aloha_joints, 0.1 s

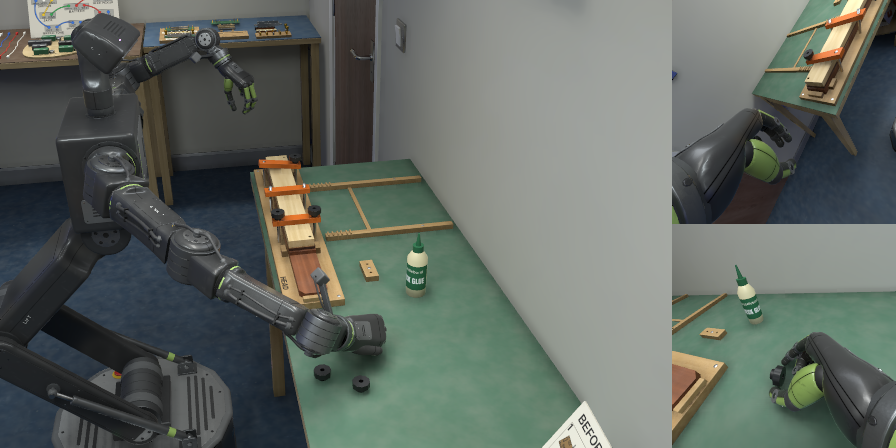R joints 75 61 -89 20 155 -80 -37, 511 -549 20, 0 70 -71, 100 -1 0, 25, tips 15 19 124, 15 74 126, 6 43 74, -10 40 66, -21 39 59. L joints 123 97 -100 106 108 -79 -23, 371 438 152, 0 0 -100, -82 57 0, 26, tips 15 -26 124, 24 -67 126, 6 -67 126, -10 -40 66, -21 -39 59. Torso joints 337. Base. Camera 235 -1685 916, 17 86 -48, 98 -20 0
[2.154, 1.696, -1.745, 1.852, 1.881, -1.387, -0.408, 0.27, 0.015, -0.026, 0.124, 0.024, -0.067, 0.126, 0.006, -0.067, 0.126, -0.010, -0.040, 0.066, -0.021, -0.039, 0.059, 1.309, 1.071, -1.549, 0.352, 2.709, -1.388, -0.651, 0.26, 0.015, 0.019, 0.124, 0.015, 0.074, 0.126, 0.006, 0.043, 0.074, -0.010, 0.040, 0.066, -0.021, 0.039, 0.059, 0.337, 0.000, 0.000, 0.000]

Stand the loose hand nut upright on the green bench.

[2.154, 1.696, -1.745, 1.852, 1.881, -1.387, -0.409, 0.28, 0.015, -0.026, 0.124, 0.024, -0.067, 0.126, 0.006, -0.068, 0.126, -0.010, -0.041, 0.066, -0.021, -0.039, 0.059, 1.306, 1.068, -1.548, 0.348, 2.709, -1.389, -0.655, 0.26, 0.015, 0.020, 0.124, 0.015, 0.074, 0.126, 0.007, 0.043, 0.073, -0.010, 0.040, 0.065, -0.021, 0.039, 0.059, 0.337, 0.000, 0.000, 0.000]
